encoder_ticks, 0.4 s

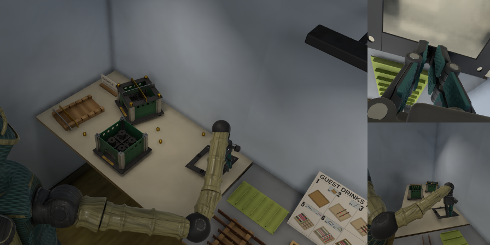R joints 151 103 43 88 -120 -111 -65, 458 -944 849, -20 -22 -95, 76 -65 -1, 13. Torso joints 535. Base. Camera -675 -595 2332, 69 -7 -72, -2 -100 8
3770,3216,2540,3049,686,783,1303,13,535,0,0,2048

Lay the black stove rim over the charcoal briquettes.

3734,3118,2495,3098,630,707,1373,0,535,0,0,2048
